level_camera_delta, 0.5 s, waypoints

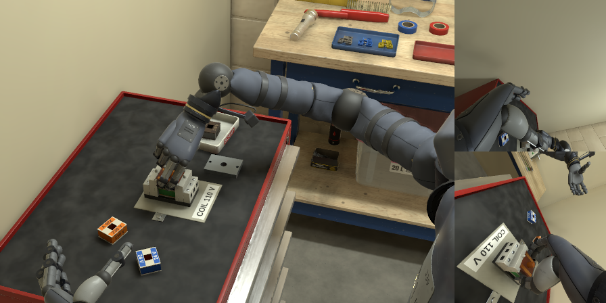R -118 860 1023, -42 90 12, -27 0 -96, 44, tips 15 16 124, 24 76 125, 7 76 125, -10 43 56, -22 42 51. L -195 664 625, 18 -16 97, 95 -21 -22, 96, tips 15 12 123, 21 -106 124, 4 -106 125, -13 -107 122, -28 -104 102. Camera 918, 0 61 79, 100 0 0

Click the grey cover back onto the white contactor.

R535463528496501488521t500490500i500511500m500511500r500498507l500497505 L500500500
